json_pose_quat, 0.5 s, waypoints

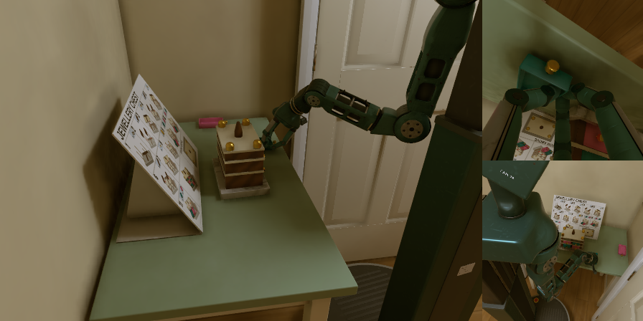R 342 336 823, 9 55 -83, -99 16 0, 0, tips 0 -10 152, 5 3 151, -5 3 151. Base. Camera -593 710 1331, 83 -25 -49, -30 -95 -1
{"arm": {"position": [0.342, 0.336, 0.823], "rotation": [0.222, -0.620, 0.729, 0.188], "gripper": 0.000, "thumb": [0.000, -0.010, 0.152], "index": [0.005, 0.003, 0.151], "middle": [-0.005, 0.003, 0.151]}, "base": [0.000, 0.000, 0.000]}

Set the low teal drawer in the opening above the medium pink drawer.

{"arm": {"position": [0.342, 0.336, 0.847], "rotation": [0.223, -0.620, 0.728, 0.189], "gripper": 0.024, "thumb": [0.000, 0.014, 0.137], "index": [-0.022, -0.012, 0.128], "middle": [0.020, -0.011, 0.130]}}
